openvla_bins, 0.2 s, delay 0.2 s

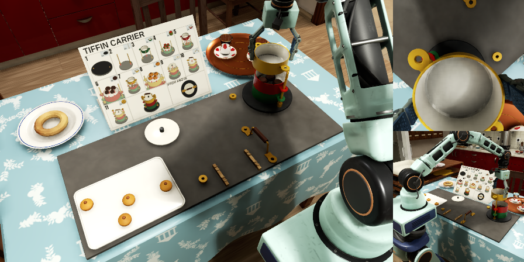R 254 -254 1031, 2 65 76, -100 -1 3, 119. Base. Camera 829, -2 -65 -76

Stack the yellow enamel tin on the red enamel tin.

129 130 131 129 128 128 198 128 128 128
